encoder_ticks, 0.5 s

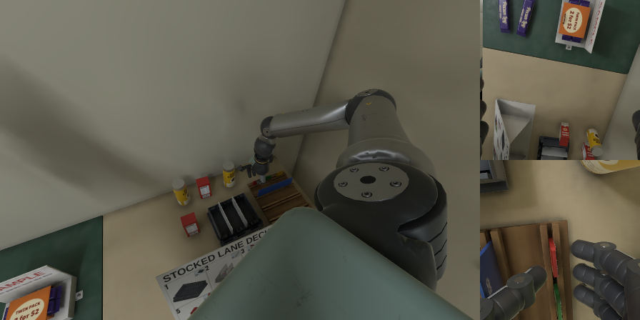R joints 58 75 -91 92 -51 -14 124, 449 -515 68, 14 -6 -99, 92 -36 16, 22, tips 0 -21 145, 23 19 147, 0 19 147, -23 19 147. L joints 144 29 -134 94 -76 45 -53, 541 241 517, 0 0 -100, 97 -26 0, 126, tips 0 76 145, 23 -74 147, 0 -74 147, -23 -74 147. Torso joints 923. Base. Head -46 47. Camera 111 -59 799, 47 -48 -74, -72 -70 0
2711,2905,1016,3093,1467,1888,3457,22,0,-21,145,23,19,147,0,19,147,-23,19,147,3690,2376,528,3116,1181,2557,1450,126,0,76,145,23,-74,147,0,-74,147,-23,-74,147,923,0,0,2048,1528,2587

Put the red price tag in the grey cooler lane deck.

2694,2892,1011,3076,1490,1888,3448,13,0,-16,145,23,14,147,0,14,147,-23,13,147,3690,2375,528,3116,1181,2557,1450,126,0,76,145,23,-74,147,0,-74,147,-23,-74,147,923,0,0,2048,1528,2587
